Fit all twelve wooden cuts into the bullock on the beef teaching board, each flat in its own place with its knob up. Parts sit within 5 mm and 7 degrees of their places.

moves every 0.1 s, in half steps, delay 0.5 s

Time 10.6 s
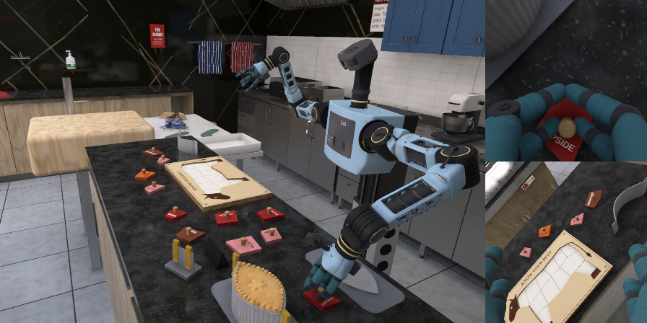C520 R502552666421560490521544587112t519434631i519566631m481566631r481434631e577584695 L551644420460591514532500595000t519506630i519493631m481488631r481514631e638572448

L428436554500452500500
L421446566500452500500
L420456573500452500500
L417466579499452502500
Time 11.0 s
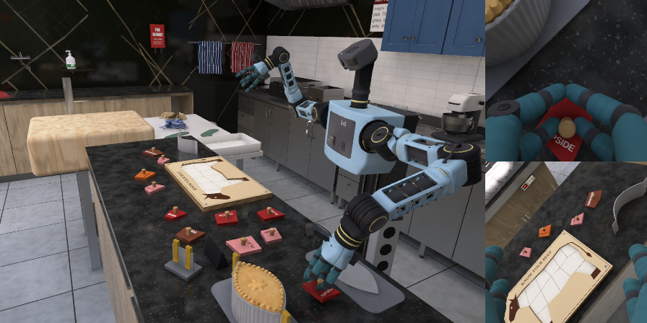C520 R502552666420560490521544587112t519434631i519566631m481566631r481434631e577584695 L550638421460591512529500596000t519506630i519493631m481488631r481514631e639570448

L419476583500450503500
L419484586500450503500
L421488587500450503500
L421492590500450500500
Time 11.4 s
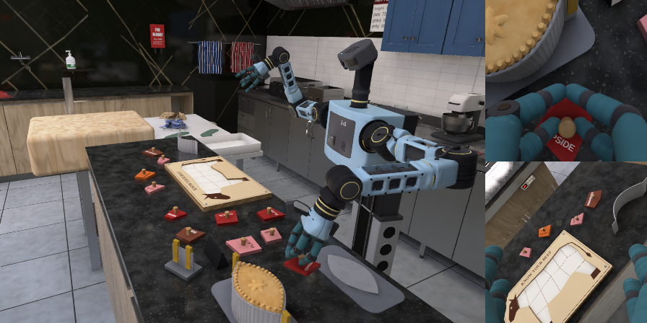C520 R502552666421560490521544587112t519434631i519566631m481566631r481434631e577584695 L537626430459591500500500600000t519506630i519493631m481488631r481514631e636572447

L425494591500450500500
L428498594500450500500
L434498594500450500500
L437498596500452500500
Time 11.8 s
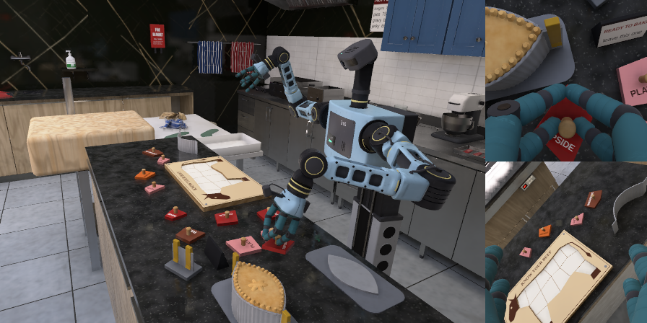C520 R502552666421560490521544587112t519434631i519566631m481566631r481434631e577584695 L524622444460591488471500596000t519506630i519493631m481488631r481514631e623585446

L441498597500452500500e389498560
L448498598499452502500e397480559
L455498599499452502500e407470560
L464498601499452502500e412462564
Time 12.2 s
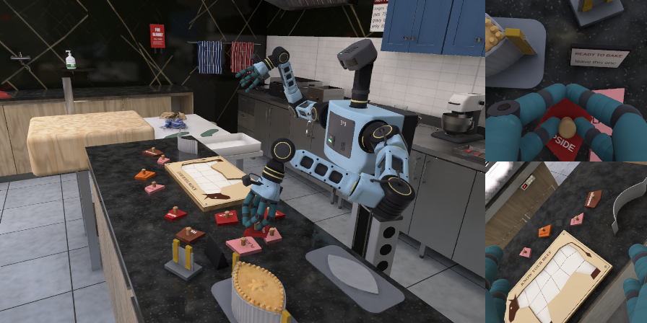C520 R502552666421560490521544587112t519434631i519566631m481566631r481434631e577584695 L511622459466591478445499583000t519506630i519493631m481488631r481514631e602596452

L473498604500452500500e421460566
L485498599500456500500e433456561
L496496590502462501500e448462553
L506498572502470501500e462464541
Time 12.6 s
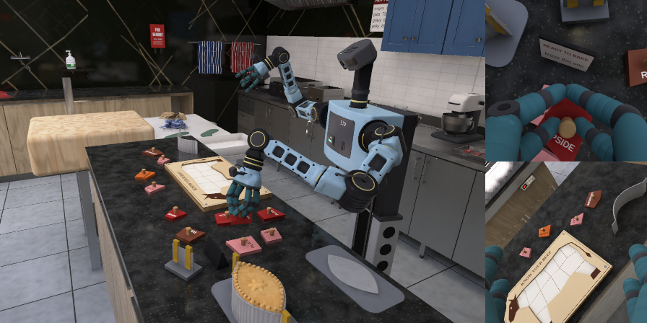C520 R502552666421560490521544587112t519434631i519566631m481566631r481434631e577585695 L501622476474591469423500564000t519506630i519493631m481488631r481514631e584597462

L512498553502478501500e476472527
L512498529
L508498512
L504500501501498498500
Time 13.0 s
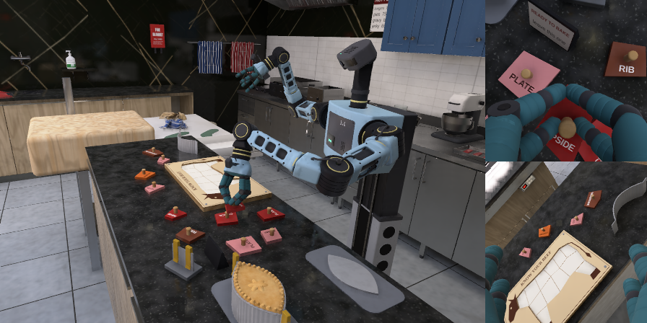C520 R502552667421560490521544587112t519434631i519566631m481566631r481434631e577585695 L496622493483591462409500541000t519506630i519493631m481488631r481514631e570591473

L503500500
hold
hold
hold
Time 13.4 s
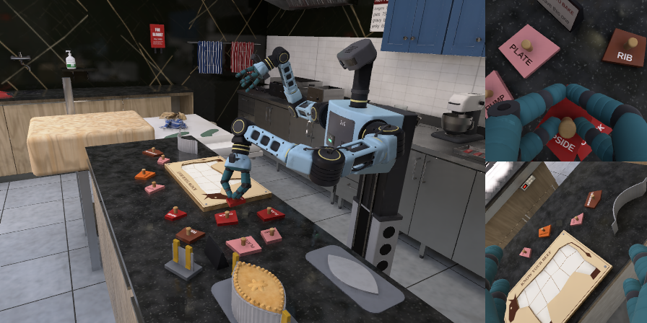C520 R502552667420560489521544587112t519434631i519566631m481566631r481434631e577585695 L498622502487591461405500530000t519506630i519493631m481488631r481514631e565586478

B501496499
B504490496
B507482493
B510473490
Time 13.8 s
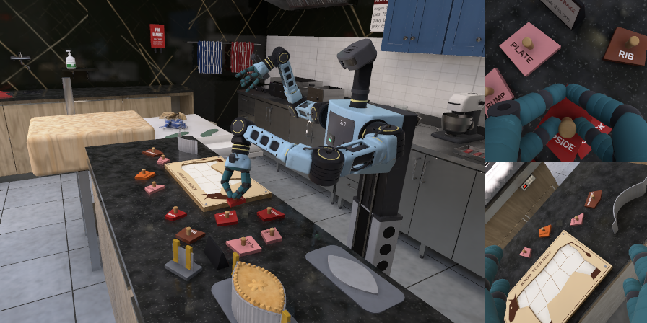C520 R502552667421560489521544587112t519434631i519566631m481566631r481434631e577585695 L498622502488591461404500529000t519506630i519493631m481488631r481514631e565585478

B512465487
L499498507499500502500 B515459484
B517453482
B519447480
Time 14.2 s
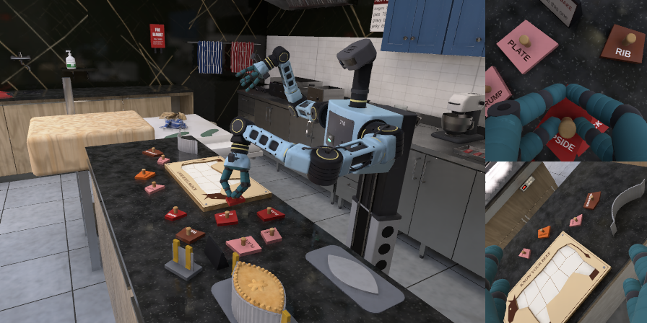C520 R502551668420560490522544587112t519434631i519566631m481566631r481434631e577585697 L497622503488591461404500529000t519506630i519493631m481488631r481514631e563585480

B520443478
B521440477
B521438477
B522437476
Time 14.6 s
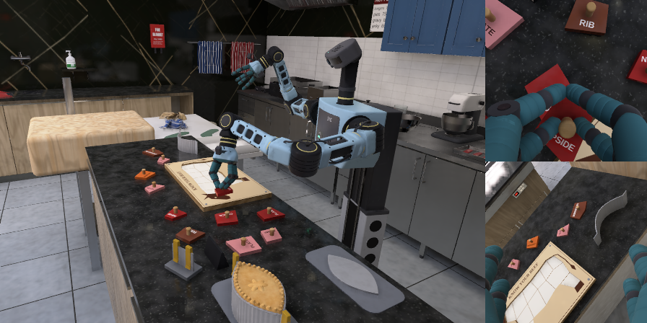C520 R496552688420560493525544586112t519434631i519566631m481566631r481434631e573585711 L484622524486591461406500533000t519506630i519493631m481488631r481514631e552585495

B522437476
B522438476
B521441478
B520444479
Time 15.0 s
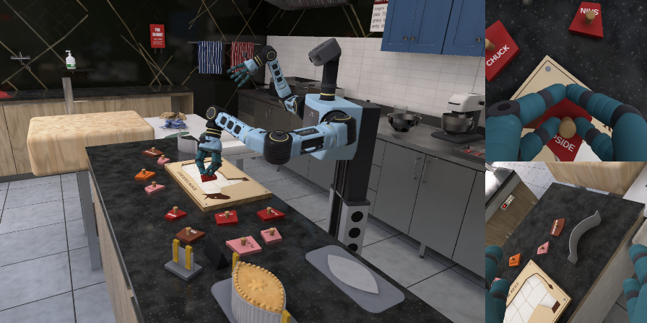C520 R490552718420560498531544584112t519434631i519566631m481566631r481434631e568585735 L467622555484591462408500539000t519506630i519493631m481488631r481514631e534585520

B518448481
B516454482
B514461485
B512467487
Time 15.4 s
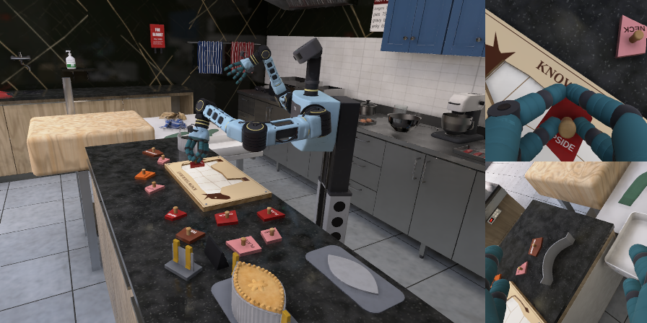C520 R486552751420560504537544582112t519434631i519566631m481566631r481434631e565585762 L452622590481591463411500546000t519506630i519493631m481488631r481514631e516585550

B509475490
B506483493
B503491497
hold
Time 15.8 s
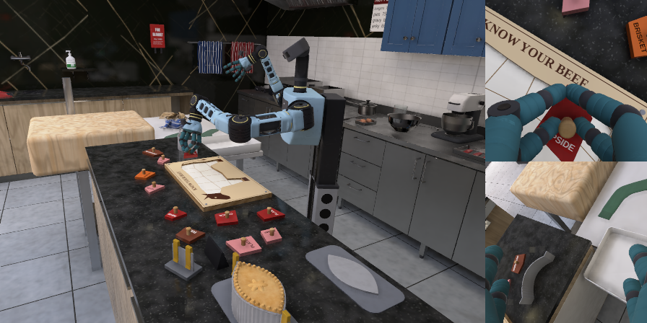C520 R484552777420560508541544580112t519434631i519566631m481566631r481434631e563584785 L441622618479591464414500550000t519506630i519493631m481488631r481514631e502586576

hold
hold
hold
hold
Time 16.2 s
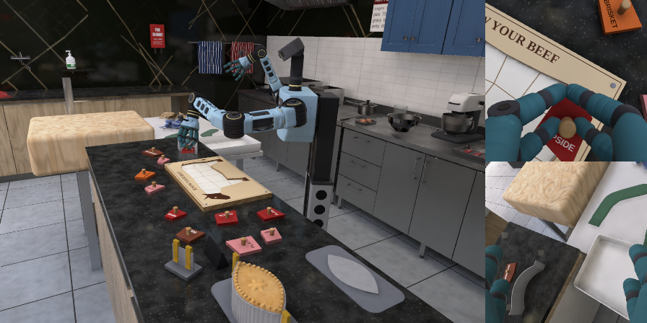C520 R483552789421560510543544579112t519434631i519566631m481566631r481434631e563584797 L436622631478591465415500553000t519506630i519493631m481488631r481514631e496586590

hold
hold
hold
L501518496e499498502
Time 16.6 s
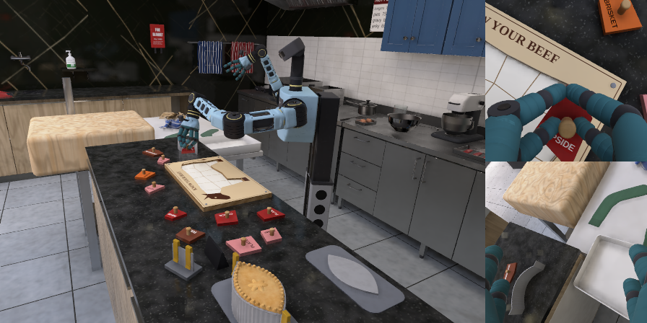C520 R483552788420560510543544579112t519434631i519566631m481566631r481434631e563584798 L437622631478591465415500553000t519506630i519493631m481488631r481514631e495586591

L501538496e500498497
L500558497e500496497
L501564496501498498500e501500496
L503558497
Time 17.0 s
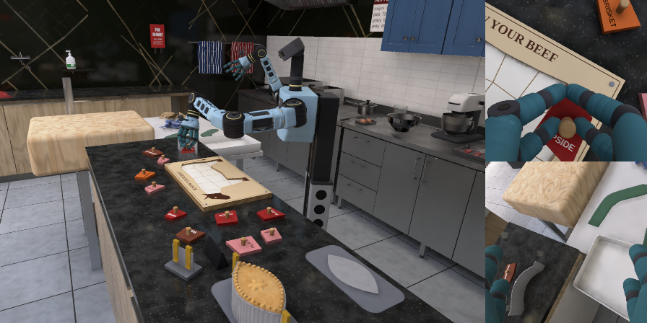C520 R483552789421560510543544579112t519434631i519566631m481566631r481434631e563585798 L436622631478591465415500553000t519506630i519493631m481488631r481514631e495585591

L503544497
L503526497
hold
hold
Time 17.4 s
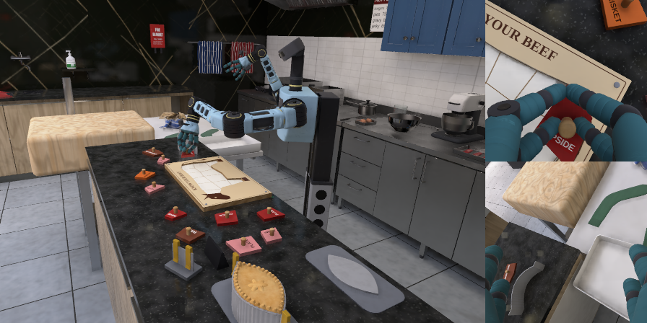C520 R483552789420560510543544579112t519434631i519566631m481566631r481434631e563585798 L436628631478591465415500553000t519506630i519493631m481488631r481514631e495585590

hold
hold
hold
hold
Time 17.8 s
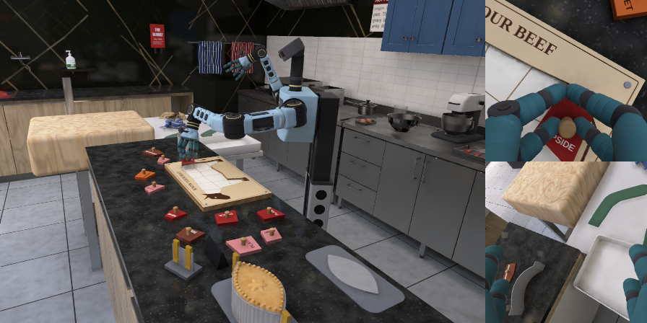C520 R483552789421560510543544579112t519434631i519566631m481566631r481434631e563585798 L436635631479591465414500552000t519506630i519493631m481488631r481514631e496586590

L503498497
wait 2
L501506496502500501500
L501512496503500503500
L501518496
L503518497503500503500
L503518497
L503514497
L498512499
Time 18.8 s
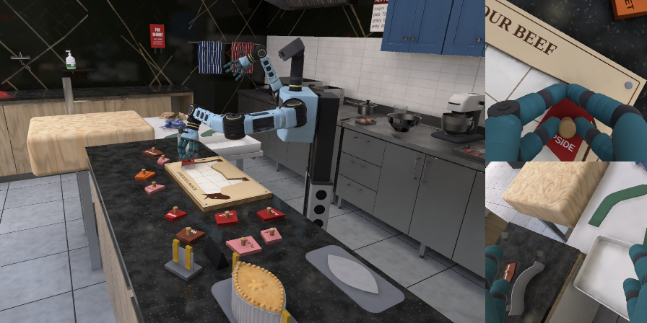C520 R483552789420560510543544579112t519434631i519566631m481566631r481434631e563585798 L436636631479591465415500552000t519506630i519493631m481488631r481514631e496587590

L494508500
L496506502
hold
L501502498
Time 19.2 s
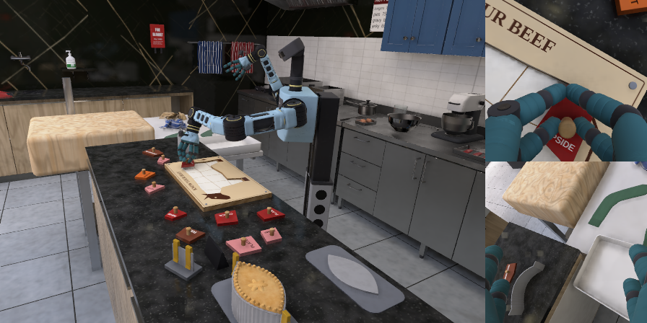C520 R483552789420560510543544579112t519434631i519566631m481566631r481434631e563585798 L436640631478592467415498552000t519506630i519493631m481488631r481514631e496588589

hold
hold
hold
Lt500500499i500502499m500504499r500496499
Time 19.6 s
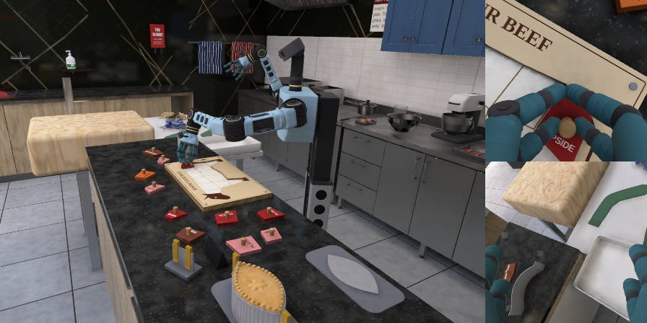C520 R483552789420560510543544579112t519434631i519566631m481566631r481434631e563585798 L435641631478592467415498552000t519506630i519493631m481488631r481514631e496589590

Lt500505501i500496500m500499500r500500499
Lt500511501i500489501m500494500r500504500
Lt500512501i500487501m500493500r500506500
Lt500509500m500493500
Li500495500m500496500
hold
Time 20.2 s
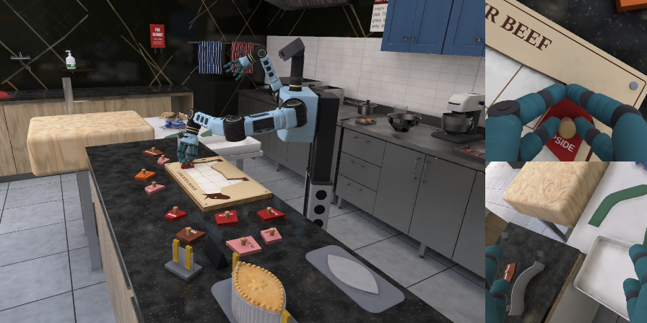C520 R483552789420560510543544579112t519434631i519566631m481566631r481434631e563585798 L435641631478592467415498552000t519506630i519493630m481488631r481514631e496589590

hold
hold
hold
L503474497t500502500i500498500m500498500r500502500
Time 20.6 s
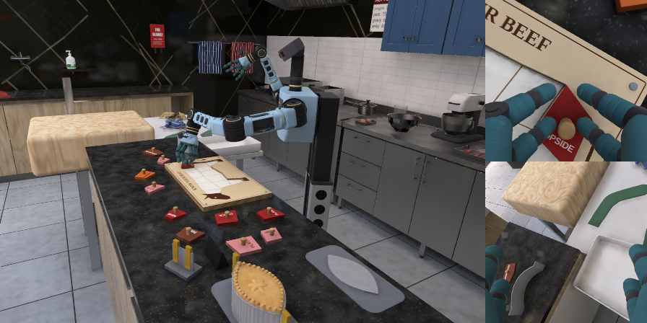C520 R483552789421560510543544579112t519434631i519566631m481566631r481434631e563585798 L435642631478592467415498552020t519518631i519482631m481482631r481519631e496589590

L501450496500504500500
L495430482500514500500m500499500r500501500
L486430464497528500500
L478442443497538500500
R503498497 L471460427497544500500
L468478418499546502500
